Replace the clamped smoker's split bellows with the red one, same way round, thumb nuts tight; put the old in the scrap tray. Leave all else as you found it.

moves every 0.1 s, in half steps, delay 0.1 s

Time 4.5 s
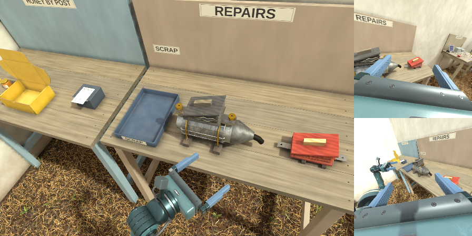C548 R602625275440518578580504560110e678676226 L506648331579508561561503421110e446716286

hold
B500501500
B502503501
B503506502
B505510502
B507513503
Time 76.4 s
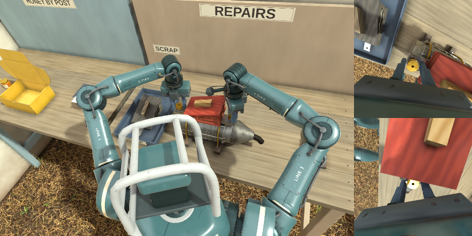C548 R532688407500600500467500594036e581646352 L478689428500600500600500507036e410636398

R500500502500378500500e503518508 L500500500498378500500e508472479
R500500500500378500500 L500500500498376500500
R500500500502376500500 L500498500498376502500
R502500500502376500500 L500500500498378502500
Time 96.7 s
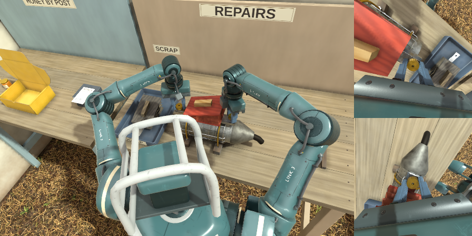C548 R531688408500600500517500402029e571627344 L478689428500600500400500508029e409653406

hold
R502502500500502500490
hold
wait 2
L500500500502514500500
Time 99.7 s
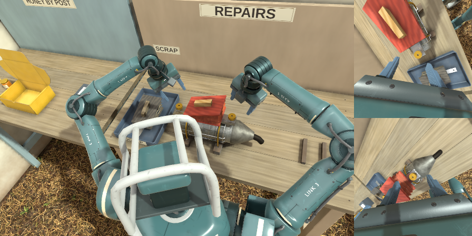C548 R540667405488595529566530431070e586628328 L477668428530594515417534456070e396645398

R533472485543440489500 L490472499483426455500
R535472485543442485500 L490472499478428453500
R535472487545444481500e546542444 L490472497474432452500
R535472485547446478500 L490472497470434450500
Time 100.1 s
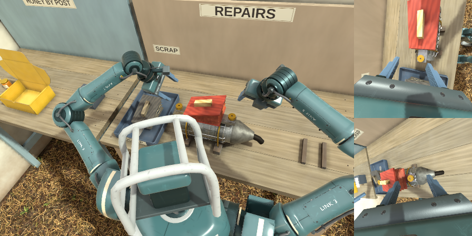C548 R548661401478582553592535483070e600639313 L475661428552582526474544414070e382649391

R535470483548448476500 L490470497468436448500
R535472485548452474500 L490470497466440446500
R531474486546458472500 L488472497464446449500
R527478488540464473500 L488474497464452451500
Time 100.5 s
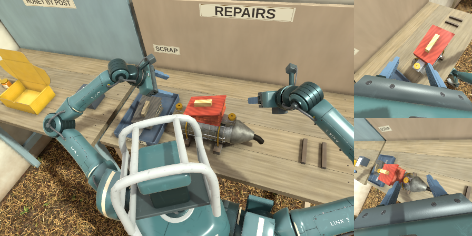C548 R555654398471566569595515526070e608650302 L472655427567566534527521406070e373654385

R521484490531474480500 L492480499471464462500
R514490495519484489500 L496488498482480475500
R506496498510494495500 L498494500491490489500
Le495496492
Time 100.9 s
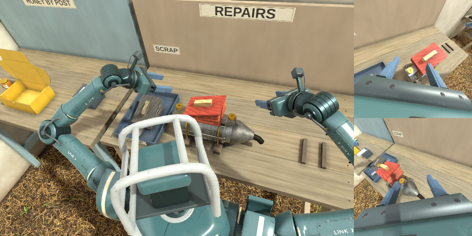C548 R558652396467558575592500540070e610655298 L471652426573557538546500411070e370657383

R500500500
hold
hold
hold
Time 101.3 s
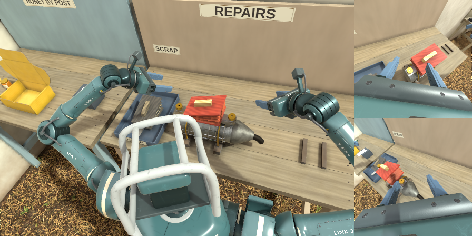C548 R558652396467557575592500540070e610656298 L471652426572557538547500412070e370656382

hold
hold
hold
hold
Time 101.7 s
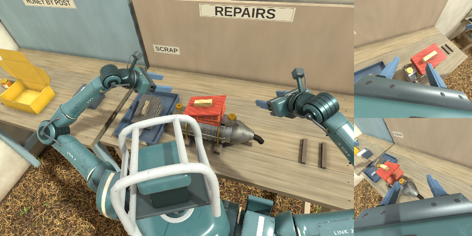C548 R558652396467557575592500540070e610656298 L471652426572557538547500412070e370656382

hold
hold
hold
hold
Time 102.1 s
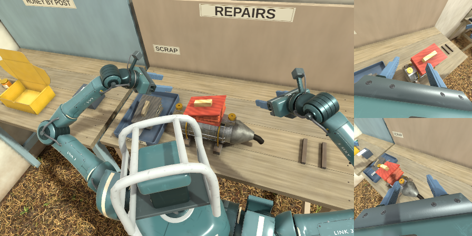C548 R558652396467557575592500540070e610656298 L471652426572557538547500412070e370656382

done
